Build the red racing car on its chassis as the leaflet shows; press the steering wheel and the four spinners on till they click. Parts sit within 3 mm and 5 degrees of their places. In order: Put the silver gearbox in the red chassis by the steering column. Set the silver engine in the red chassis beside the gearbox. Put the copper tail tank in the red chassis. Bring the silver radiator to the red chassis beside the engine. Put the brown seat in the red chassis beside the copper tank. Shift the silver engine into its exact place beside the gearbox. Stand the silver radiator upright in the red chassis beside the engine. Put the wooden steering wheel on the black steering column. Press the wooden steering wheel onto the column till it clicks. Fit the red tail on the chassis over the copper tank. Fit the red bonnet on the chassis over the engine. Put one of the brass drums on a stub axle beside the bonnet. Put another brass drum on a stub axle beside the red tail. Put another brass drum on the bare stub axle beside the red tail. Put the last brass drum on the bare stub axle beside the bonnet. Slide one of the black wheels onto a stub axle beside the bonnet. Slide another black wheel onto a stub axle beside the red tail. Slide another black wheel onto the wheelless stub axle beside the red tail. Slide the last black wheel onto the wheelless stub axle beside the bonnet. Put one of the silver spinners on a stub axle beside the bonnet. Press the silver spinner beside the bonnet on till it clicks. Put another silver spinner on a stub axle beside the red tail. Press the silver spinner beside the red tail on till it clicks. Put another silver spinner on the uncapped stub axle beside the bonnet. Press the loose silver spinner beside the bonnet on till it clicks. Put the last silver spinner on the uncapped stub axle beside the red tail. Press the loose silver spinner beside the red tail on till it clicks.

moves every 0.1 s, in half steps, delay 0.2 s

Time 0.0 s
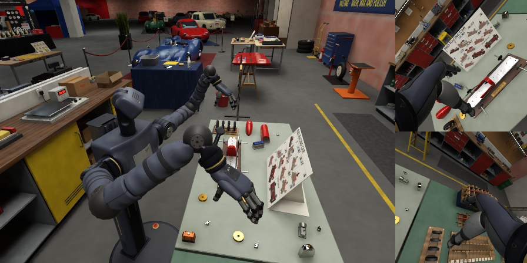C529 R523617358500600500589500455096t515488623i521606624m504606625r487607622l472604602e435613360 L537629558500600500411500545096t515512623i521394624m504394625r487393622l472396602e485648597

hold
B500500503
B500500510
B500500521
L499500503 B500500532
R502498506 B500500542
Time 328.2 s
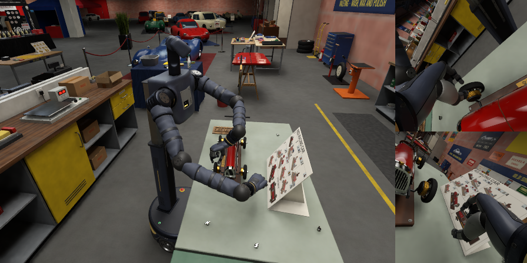C529 R571699462534585540557447563034t515513624i514581626m506543574r490540566l478539559e477659463 L521690505489597477598507484009t515470624i515436626m507456565r490460558l478461552e560634585

L499480504r500499504l500500503
Lr500499503l500500503
Lm500500502r500499503l500500502
Lm500500502
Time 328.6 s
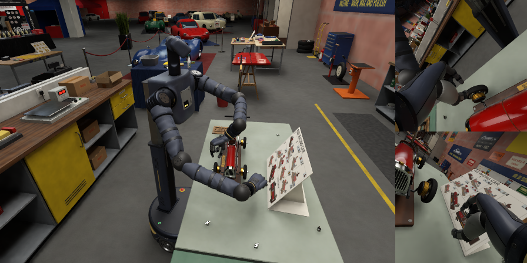C529 R571699462534585540557447563034t515513624i514581626m506543574r490540566l478539559e477659463 L521682507489597477599507484009t515470624i515435626m506457571r490461562l479461557e562630587

R487500494498506501500t500509500i500492499 Lm500500502r500500502
R469498484497518503500t501502500i501498499
R450496473494530506500t501507499i501493499m500500499r500500498l501500499
R437496467493540509500t500504500i500495500m500500501r500499500l501500500
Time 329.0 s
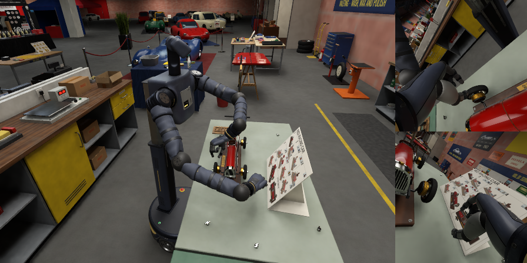C529 R570699461534585539558448562032t515514624i514580626m506543574r490540566l478539559e475660463 L521682507489597478598507484009t515470624i515435626m506457573r490460565l479461559e562630587

R435496466493546511500t500503500i500496500
R438496469493548511500t500503501i500497501m500500501r500500501
R443494472494550513500t500503500i500497500
R446496473494550513500t500504499i500495499m500500499r500501499
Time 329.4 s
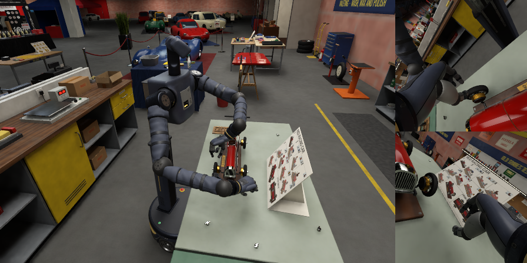C529 R557699454537590524578456545022t515520624i515572625m506543574r490540566l479539559e450663460 L521682506489597478598507484009t515470624i515435626m506457574r490460566l479461559e562631587

R448496474497550514500t500502500i500498500r499500500
R450496473498550513500t500504499i500496499r500500499e439470494
R453496475500550513500t500508499i501492499m500500497r500500497l500500498e452492509
R453498475501550515500t500499500i500501500m500500501r501500500l500500501e464512524
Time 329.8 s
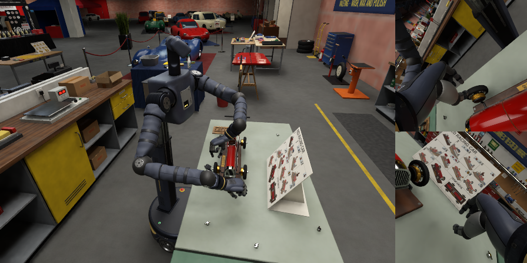C529 R545698447533594506593466514017t515524624i515569625m506543574r490540566l479539559e430657456 L521682507489597478598507484009t515470624i515435626m506457574r490460566l479461559e562631587

R454498472504550516500t500497501r500500501l500500501e474526533
R452498468504550516500
R451500469504552516500
R448500468505552515500
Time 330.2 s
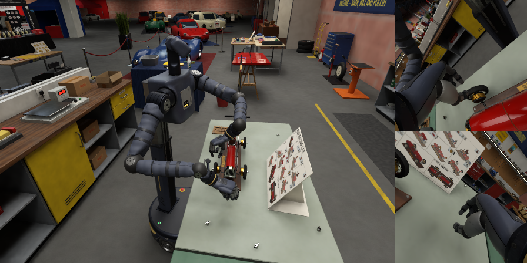C529 R534697440524597496594476478015t515526624i516568625m507543574r491540565l479539559e421658460 L521682507489597478598507484009t515470624i515435626m506457574r490460566l479461559e562630587

R445502466507552514500
R445502465509552514500
R442508463511550513500
R440512462510548511500
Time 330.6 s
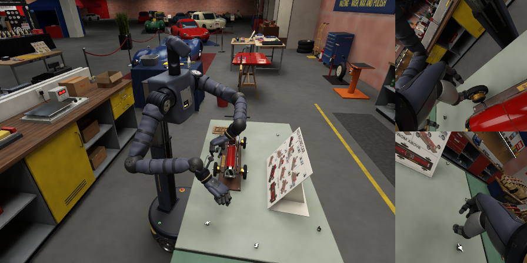C529 R522697433512599492581486442018t515524624i515570625m507543575r490540566l479539560e418663467 L521682507489597478598507484009t515470624i515435626m506457574r490460566l479461559e562630587

R443522465510542509500
R457536475509532507500
R476536485506520506500
R490518495
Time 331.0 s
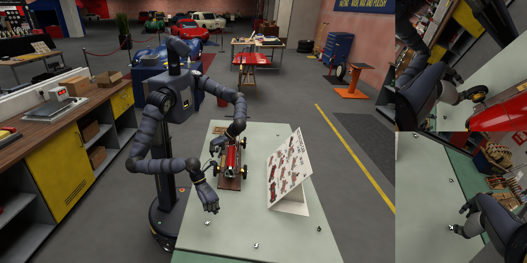C529 R509699425503600497556496417018t515524624i515570625m507543575r490540566l479539560e418666471 L521682507489597478598507484009t515470624i515435626m506457574r490460566l479461559e562630587

R498504501501502502500
hold
hold
hold
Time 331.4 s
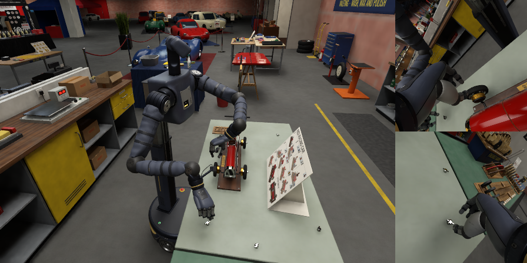C529 R506704423501600500548500412018t515524624i515570625m507543575r490540566l479539560e418668472 L521682507489597478598507484009t515470624i515435626m506457574r490460566l479461559e562630587

hold
R502500499
hold
R501500502
hold
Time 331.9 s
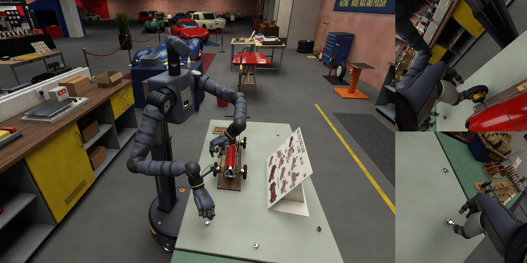C529 R506704423500600500548500412018t515524624i515570625m507543575r490540566l479539560e419668472 L521682507489597478598507484009t515470624i515435626m506457574r490460566l479461559e562630587

hold
R500524500
R498546501
R498550501
R500544500
